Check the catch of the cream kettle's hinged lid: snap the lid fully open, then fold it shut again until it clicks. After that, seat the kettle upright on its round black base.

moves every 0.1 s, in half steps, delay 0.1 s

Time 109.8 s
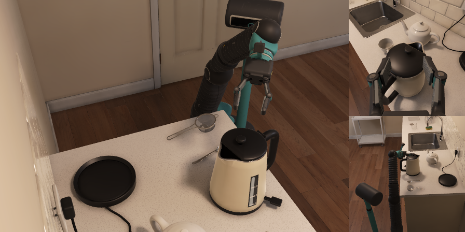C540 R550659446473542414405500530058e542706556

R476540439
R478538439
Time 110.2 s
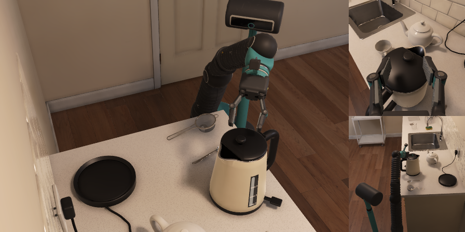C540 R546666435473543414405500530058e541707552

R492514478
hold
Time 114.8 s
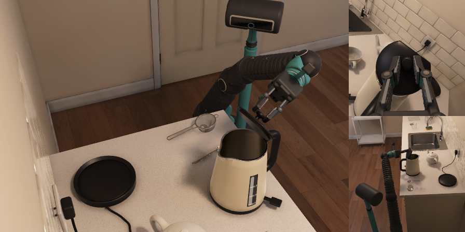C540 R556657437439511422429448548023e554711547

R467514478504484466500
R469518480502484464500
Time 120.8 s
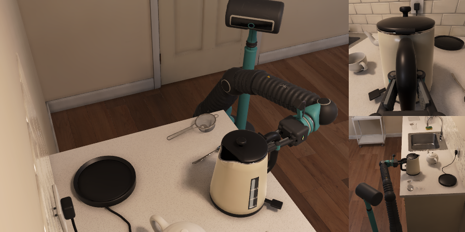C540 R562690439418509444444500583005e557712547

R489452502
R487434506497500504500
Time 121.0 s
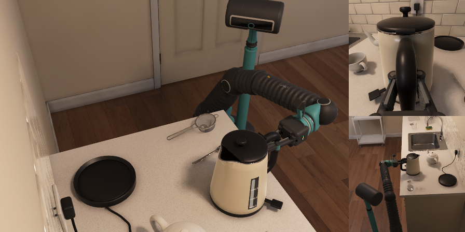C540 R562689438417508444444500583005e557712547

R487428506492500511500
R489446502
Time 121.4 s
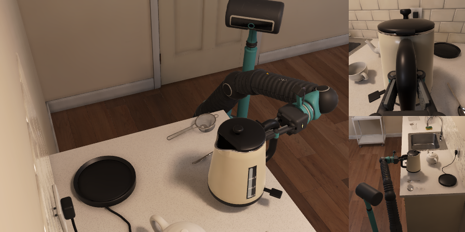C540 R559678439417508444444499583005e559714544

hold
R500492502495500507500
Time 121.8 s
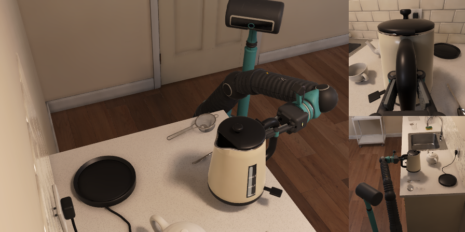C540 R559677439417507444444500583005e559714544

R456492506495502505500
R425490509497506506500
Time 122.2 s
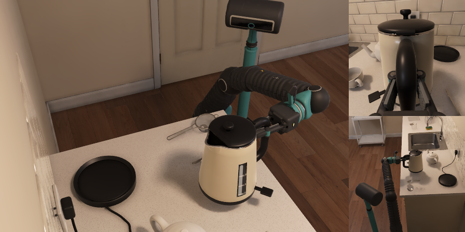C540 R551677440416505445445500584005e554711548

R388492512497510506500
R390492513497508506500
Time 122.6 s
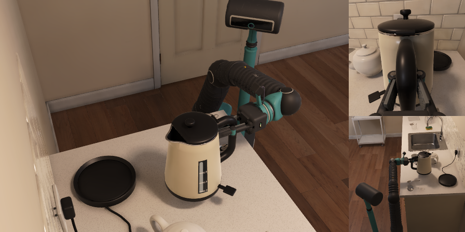C540 R528677441413504451451500587005e544707554

R390490513499510504500
R390492511499510506500
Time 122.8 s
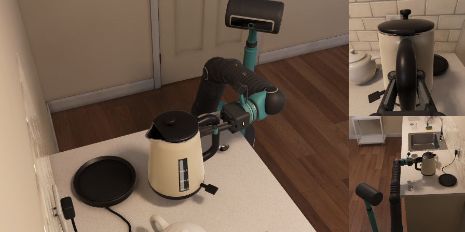C540 R516676442412505454453500589005e540706556

R390488513497510506500
R390490511497510506500
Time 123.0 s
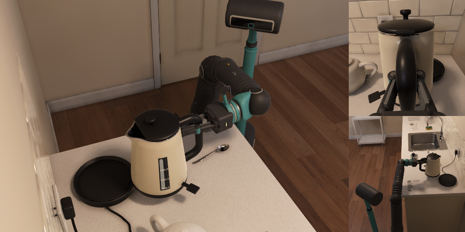C540 R505676443410505456456500590005e537705557

R390490511497510504500
R394494513497510506500
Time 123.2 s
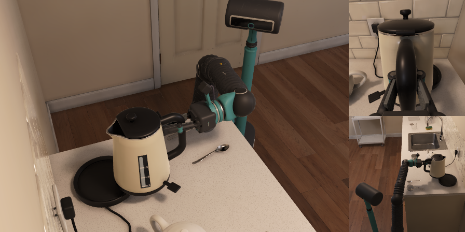C540 R493676444409505459459500591005e534705558

R404502513497508506500
R425512511499508506500
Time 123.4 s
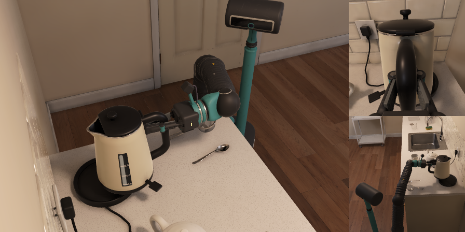C540 R481676445407505463463500593005e531705558

R448516509499506504500
R471514505
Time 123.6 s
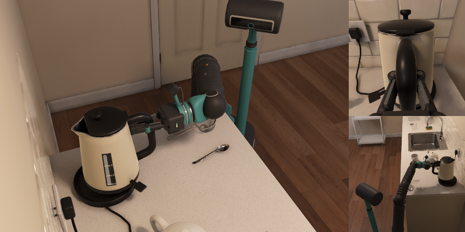C540 R471678446406505466466500594005e529704558

R487502502497502506500
hold
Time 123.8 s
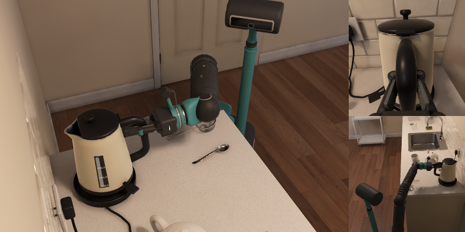C540 R469680446406506466466500594005e529704558

hold
R502492502
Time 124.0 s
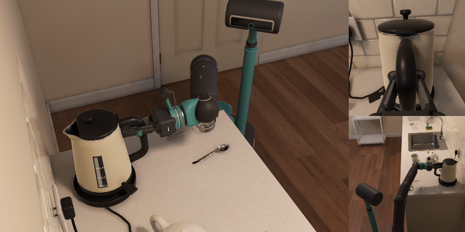C540 R469680446406506467467500594005e528705558

hold
R500492502499500508500
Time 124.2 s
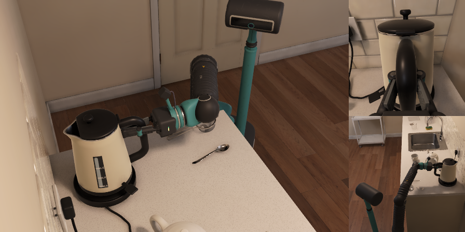C540 R469680446406505467467500594005e529704558

R500490502
hold
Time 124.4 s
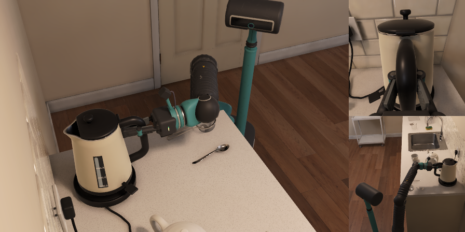C540 R469680446406505467467500594005e529704558

R501492504
R502494502497500508500
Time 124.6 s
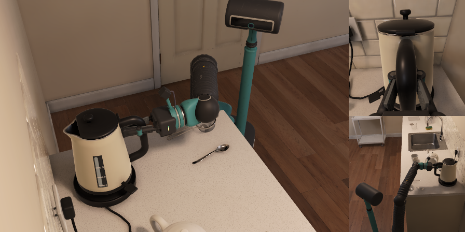C540 R469680446406505467467499594005e529704558

hold
R500496500
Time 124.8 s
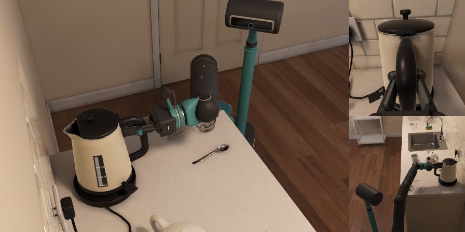C540 R469680447406505467467500594005e529704558

R498504502
R496516501
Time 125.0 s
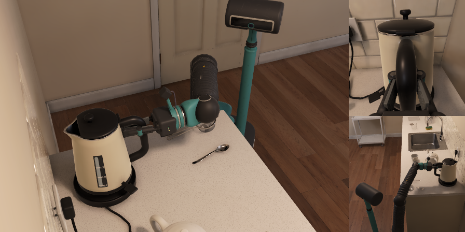C540 R469680446406505467467500594005e529704558

R496522501
R498520502
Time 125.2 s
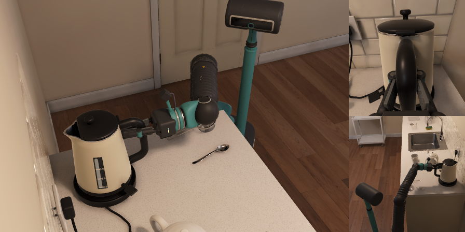C540 R468682446406504466466500594005e528704559

R500510502
hold
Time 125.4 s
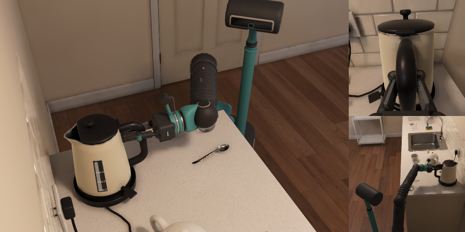C540 R468685446406504467467500594005e528704560

hold
R498502500500502498539
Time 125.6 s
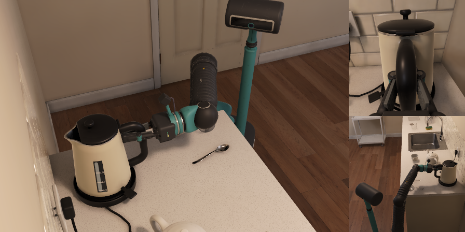C540 R468685447406504467466500594005e528704560

hold
hold
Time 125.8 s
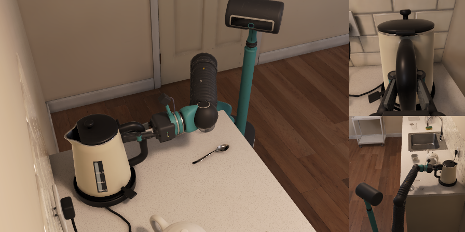C540 R468686447406505467467500594005e528704560

R500502500500500502500
hold
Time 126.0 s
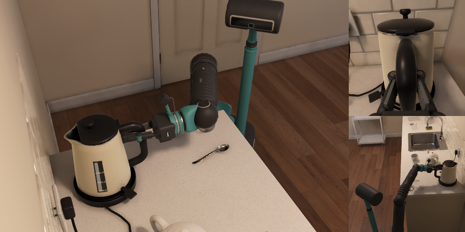C540 R468686447406505467467500594005e528704560

hold
hold
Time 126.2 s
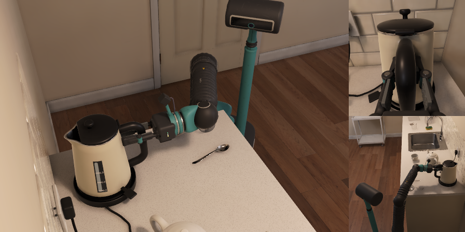C540 R468686447406504467467500594032e528704560

hold
R502500500500500500512
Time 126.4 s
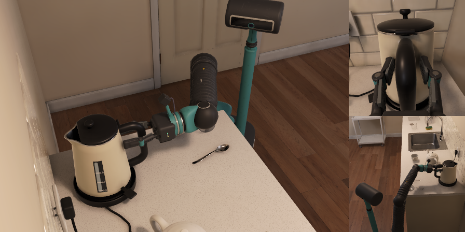C540 R468686447406504467467500594046e528704560

R517498505500500498500
R538496513503500494500
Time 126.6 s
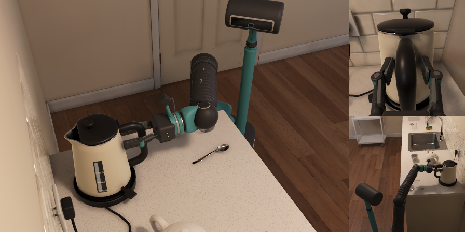C540 R469686447406504467467500594058e529704560

R561492521503500492500
R577488526504500491500
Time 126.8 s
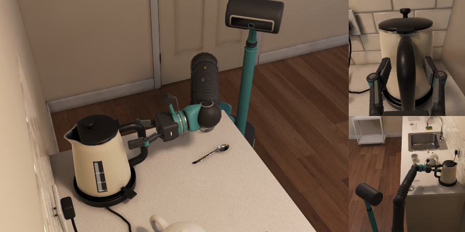C540 R472686448406506467467500594058e529704561

R584480527504500489500
R583476525504500489500
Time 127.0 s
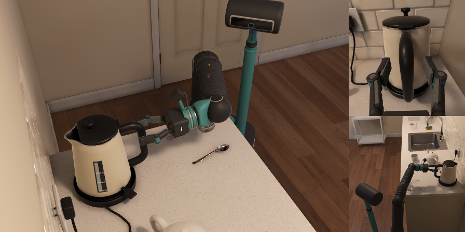C540 R480684451406509467467500594058e531703563

R569476523504500491500
R554480518501500492500
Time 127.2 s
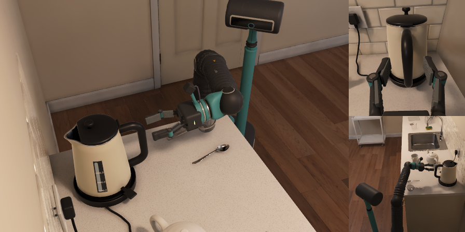C540 R489682453407514467467500594058e533703564

R529488509
hold
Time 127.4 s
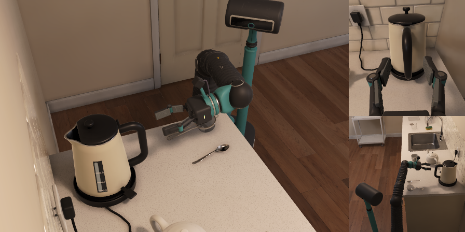C540 R496679456407517467466500594058e534703564

hold
hold
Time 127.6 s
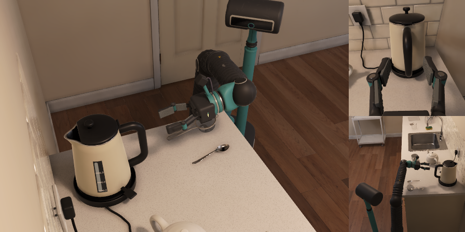C540 R496679456407517467467500594058e534703564

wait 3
R500500498
hold
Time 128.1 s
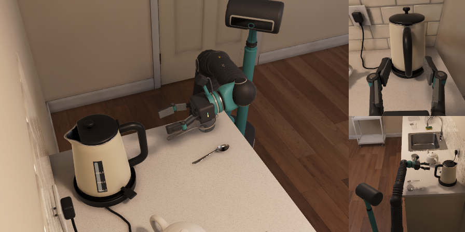C540 R496679456407517467467500594058e534703564

hold
hold
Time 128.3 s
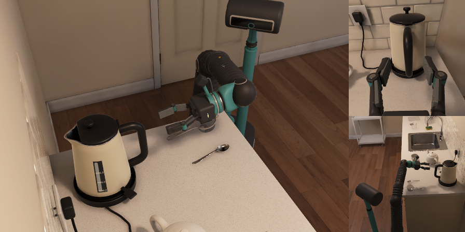C540 R496679455407517467467500594058e534703564

hold
hold
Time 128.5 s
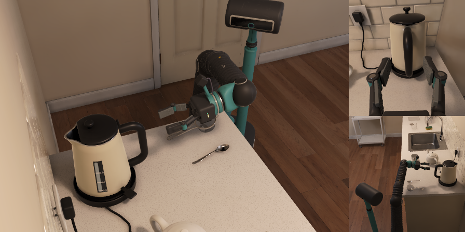C540 R496679455407517467467500594058e534703564

hold
hold
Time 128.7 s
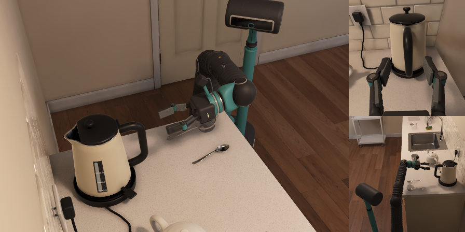C540 R496679455407517467467500594058e534703564

hold
hold
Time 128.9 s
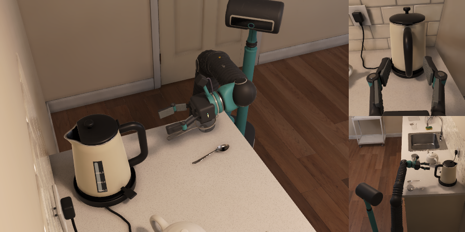C540 R496679455407517467467500594058e534703564

done
